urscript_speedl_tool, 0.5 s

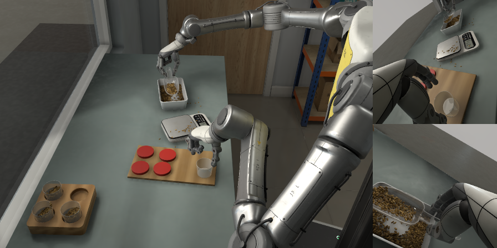R -75 783 1385, 3 98 -17, -100 2 -10, 15, tips 16 35 134, 26 66 135, 7 66 135, -11 47 60. L 59 775 843, 0 100 0, 72 0 -70, 66, tips 12 -10 134, 25 -91 136, 7 -92 136, -11 -43 71. Base. Camera 863, 0 61 79, 100 0 0

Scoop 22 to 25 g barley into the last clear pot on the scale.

speedl(in_tool([0.033, -0.015, -0.032, 0.02, 0.68, -0.02]), a=5) # right
rq_move(254) # right
set_thumb([0.000, 0.002, 0.002]) # right
set_index([0.000, 0.000, 0.000]) # right
set_middle([0.000, 0.000, 0.000]) # right
set_ring([0.000, 0.000, 0.000]) # right
speedl(in_tool([0.000, 0.000, 0.000, 0.00, 0.00, 0.00]), a=5) # left
rq_move(93) # left
set_thumb([0.000, 0.000, 0.000]) # left
set_index([0.000, 0.000, 0.000]) # left
set_middle([0.000, 0.000, 0.000]) # left
set_ring([0.000, 0.000, 0.000]) # left
set_base([0.000, 0.000, 0.000])
